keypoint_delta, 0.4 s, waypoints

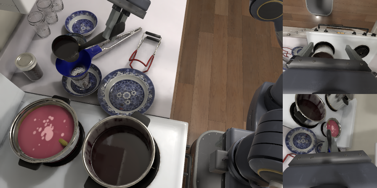R -75 440 390, -46 66 -60, -74 -65 -16, 7. L 167 469 56, 0 100 0, -19 0 -98, 110. Camera 1678, 1 89 45, 100 -1 0

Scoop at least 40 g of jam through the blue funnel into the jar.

R521526505489504514507512506 L500500500
